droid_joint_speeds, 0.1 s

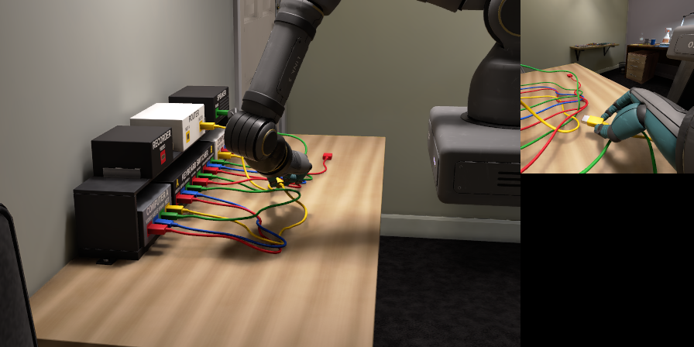R joints 7 64 25 98 110 -84 48, 422 -80 806, 37 -62 -70, -86 -50 -1, 4, tips 13 27 104, 13 51 105, 6 38 54. Torso joints 581. Base. Camera 247 1104 1165, 17 -95 -28, -98 -17 -1

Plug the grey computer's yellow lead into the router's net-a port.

[0.00, 0.00, 0.00, 0.00, 0.00, 0.00, 0.00, 1.00, 0.000, 0.000, 0.000, 0.000, 0.000, 0.000, 0.000, 0.000, 0.000, 0.000, 0.000, 0.000, 0.00]
